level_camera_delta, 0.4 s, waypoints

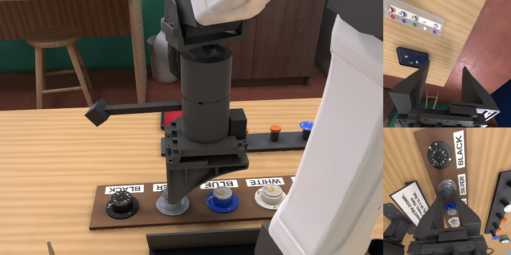R -28 357 398, 0 100 -1, -8 1 100, 28. L -532 281 446, 0 100 3, -98 0 -19, 75. Camera 1194, 0 54 84, 100 1 0

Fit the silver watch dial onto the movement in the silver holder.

R500502500500500500498 L500500500
